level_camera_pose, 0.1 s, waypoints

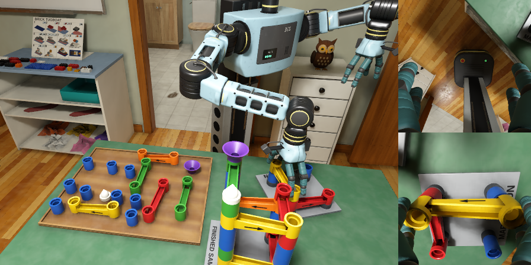R 264 562 613, 0 100 0, -20 0 98, 112, tips 18 -73 127, 19 74 126, -19 75 126, -19 -74 126. L 560 356 885, 0 100 0, -84 0 -54, 112, tips 19 66 131, 19 -66 131, -19 -66 131, -19 66 131. Base. Camera 661, 0 55 83, 100 -1 0
R566641403500600500480500598112t500500500i500500500m500500500r500500500 L640589471500600500416500446112t500500500i500500500m500500500r500500500 B500500500

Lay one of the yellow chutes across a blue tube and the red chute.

R566644403499600500479500598112t499506503i501491504m501491503r501509504 B500500501
